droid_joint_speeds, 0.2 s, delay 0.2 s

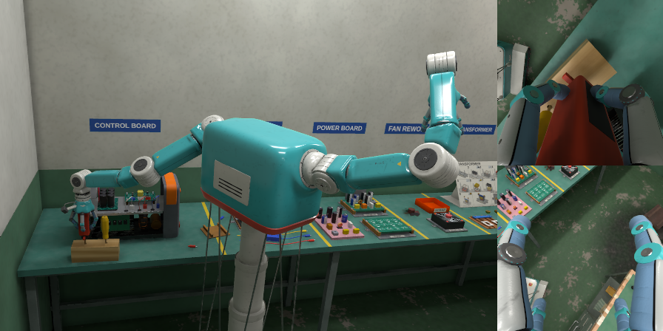R joints 31 107 29 102 -70 102 -33, 329 -453 792, 67 9 -74, -31 -87 -38, 126, tips 0 -73 123, 72 0 123, 0 72 123, -72 0 123. L joints -53 21 87 43 -128 78 30, -411 607 153, -1 0 -100, -88 47 1, 35, tips 0 24 122, 24 0 122, 0 -25 122, -25 0 122. Torso joints 663. Base. Camera -954 -1001 1011, 63 70 -32, 76 -65 8

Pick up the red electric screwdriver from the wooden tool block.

[0.00, -0.01, 0.00, 0.00, -0.01, 0.00, -0.01, 0.00, 0.000, 0.000, 0.000, 0.000, 0.000, 0.000, 0.000, 0.000, 0.000, 0.000, 0.000, 0.000, -0.18, -0.14, 0.00, 0.50, 0.09, 0.30, 0.22, 0.84, 0.000, 0.000, 0.000, 0.000, 0.000, 0.000, 0.000, 0.000, 0.000, 0.000, 0.000, 0.000, 0.000, 0.000, 0.000, 0.00]
